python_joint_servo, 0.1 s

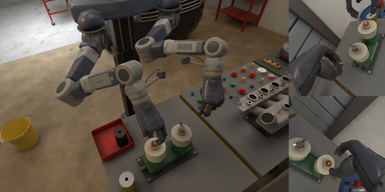R joints 38 75 -62 89 50 -87 36, 591 -184 1090, 0 -1 -100, 100 5 0, 46, tips 16 18 125, 23 78 125, 6 79 124, -10 40 60, -21 40 55. L joints -49 85 72 77 -48 -87 -59, 597 34 1090, 0 0 -100, -80 60 0, 12, tips 15 -32 124, 23 -58 125, 6 -59 125, -10 -43 56, -22 -41 51. Torso joints 623. Base. Camera 880 -346 1622, -63 29 -72, 47 88 -6
right.servo_j([0.659, 1.317, -1.085, 1.557, 0.869, -1.525, 0.623])
right.gripper.move(0.046)
right.move_thumb(0.016, 0.018, 0.125)
right.move_index(0.023, 0.078, 0.125)
right.move_middle(0.006, 0.079, 0.124)
right.move_ring(-0.010, 0.040, 0.060)
right.move_little(-0.021, 0.040, 0.055)
left.servo_j([-0.854, 1.486, 1.264, 1.342, -0.843, -1.522, -1.036])
left.gripper.move(0.012)
left.move_thumb(0.015, -0.032, 0.124)
left.move_index(0.023, -0.058, 0.125)
left.move_middle(0.006, -0.059, 0.125)
left.move_ring(-0.010, -0.043, 0.056)
left.move_little(-0.022, -0.041, 0.051)
torso.move(0.623)
base.move(0.000, 0.000, 0.000)

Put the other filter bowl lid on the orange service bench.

right.servo_j([0.658, 1.318, -1.077, 1.558, 0.871, -1.534, 0.619])
right.gripper.move(0.055)
right.move_thumb(0.015, 0.013, 0.124)
right.move_index(0.024, 0.080, 0.125)
right.move_middle(0.006, 0.080, 0.125)
right.move_ring(-0.011, 0.041, 0.065)
right.move_little(-0.021, 0.039, 0.060)
left.servo_j([-0.854, 1.487, 1.263, 1.341, -0.844, -1.523, -1.035])
left.gripper.move(0.000)
left.move_thumb(0.016, -0.042, 0.121)
left.move_index(0.023, -0.053, 0.124)
left.move_middle(0.006, -0.054, 0.123)
left.move_ring(-0.010, -0.042, 0.056)
